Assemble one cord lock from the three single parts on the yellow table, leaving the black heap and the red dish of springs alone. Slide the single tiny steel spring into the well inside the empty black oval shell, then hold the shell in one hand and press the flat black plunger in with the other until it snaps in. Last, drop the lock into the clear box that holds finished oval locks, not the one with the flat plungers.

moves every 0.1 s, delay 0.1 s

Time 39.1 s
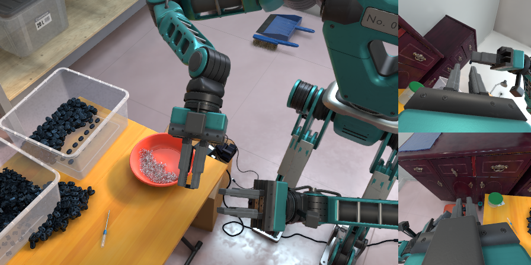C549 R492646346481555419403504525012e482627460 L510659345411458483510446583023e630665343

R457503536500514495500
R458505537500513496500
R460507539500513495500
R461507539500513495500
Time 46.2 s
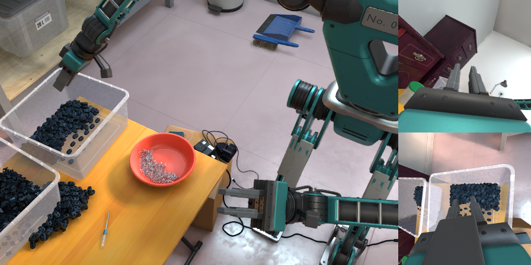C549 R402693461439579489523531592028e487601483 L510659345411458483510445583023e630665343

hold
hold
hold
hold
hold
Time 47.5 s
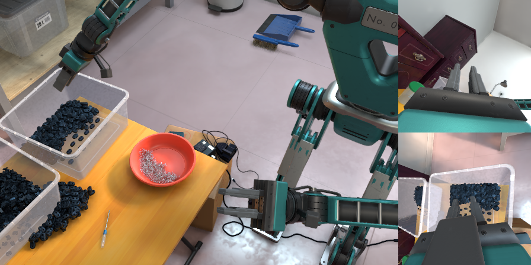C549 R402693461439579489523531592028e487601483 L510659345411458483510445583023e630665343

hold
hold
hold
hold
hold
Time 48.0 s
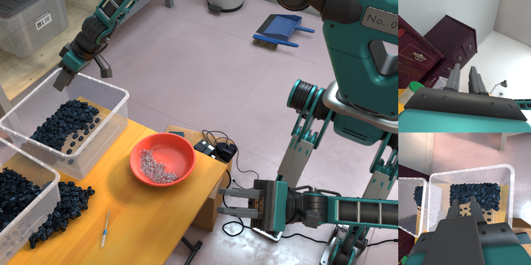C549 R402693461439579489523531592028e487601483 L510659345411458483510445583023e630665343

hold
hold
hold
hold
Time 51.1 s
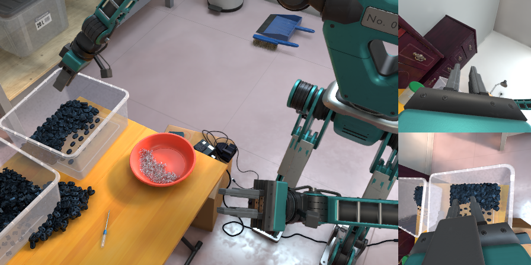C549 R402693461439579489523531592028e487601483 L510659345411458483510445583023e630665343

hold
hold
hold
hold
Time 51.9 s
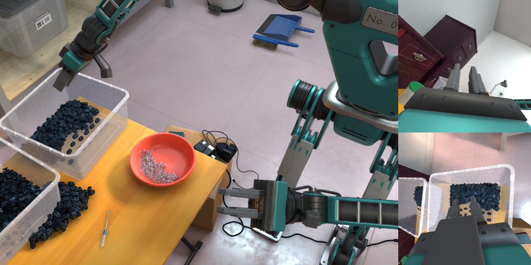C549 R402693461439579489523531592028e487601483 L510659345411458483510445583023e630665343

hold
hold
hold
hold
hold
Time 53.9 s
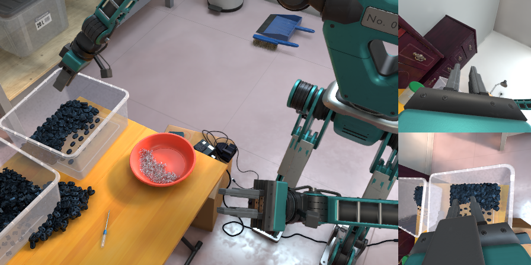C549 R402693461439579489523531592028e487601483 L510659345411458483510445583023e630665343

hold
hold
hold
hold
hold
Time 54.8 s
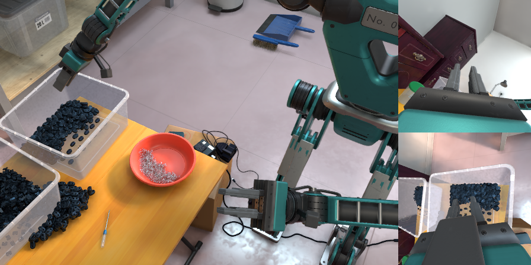C549 R402693461439579489523531592028e487601483 L510659345411458483510445583023e630665343

hold
hold
hold
hold
hold
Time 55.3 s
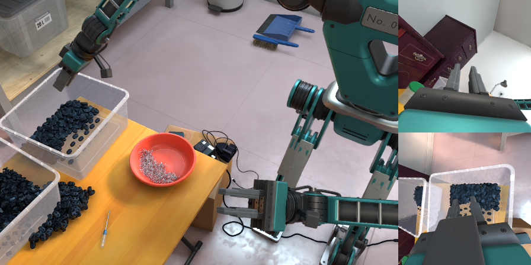C549 R402693461439579489523531592028e487601483 L510659345411458483510445583023e630665343

hold
hold
hold
hold
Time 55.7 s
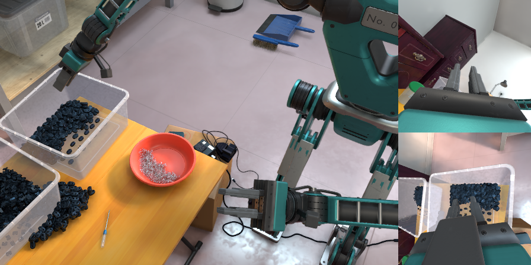C549 R402693461439579489523531592028e487601483 L510659345411458483510445583023e630665343

hold
hold
hold
hold
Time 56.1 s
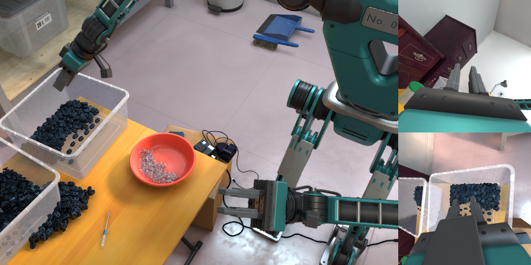C549 R402693461439579489523531592028e487601483 L510659345411458483510445583023e630665343

hold
hold
hold
hold
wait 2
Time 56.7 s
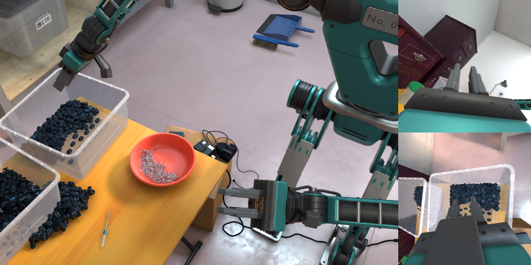C549 R402693461439579489523531592028e487601483 L510659345411458483510445583023e630665343

hold
hold
hold
hold
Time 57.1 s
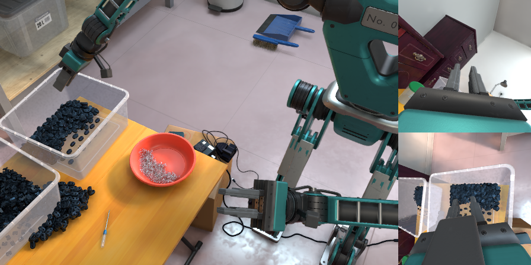C549 R402693461439579489523531592028e487601483 L510659345411458483510445583023e630665343

hold
hold
hold
hold
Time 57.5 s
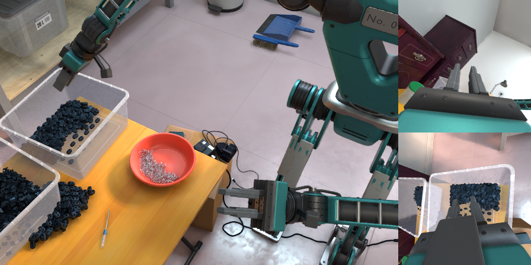C549 R402693461439579489523531592028e487601483 L510659345411458483510445583023e630665343

hold
hold
hold
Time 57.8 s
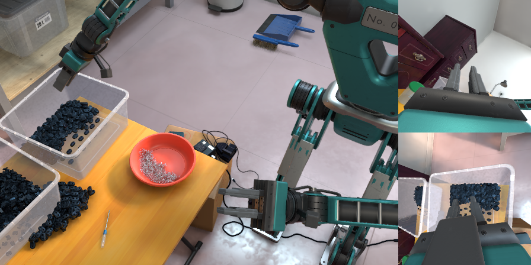C549 R402693461439579489523531592028e487601483 L510659345411458483510445583023e630665343

hold
hold
hold
hold
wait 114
done
